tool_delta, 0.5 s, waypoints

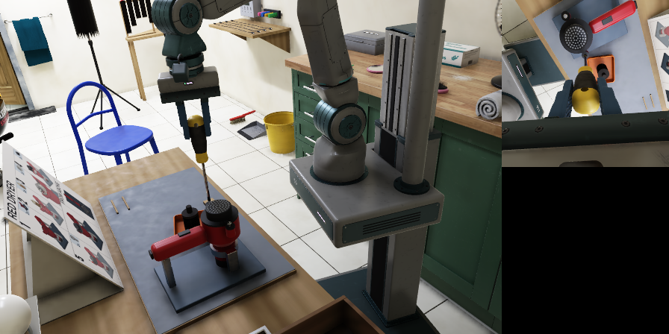R -138 318 754, 0 100 1, -99 0 -14, 31. Base. Camera 647, -4 48 88, 100 9 0

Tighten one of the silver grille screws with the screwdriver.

R500500504500500540491 B500500500
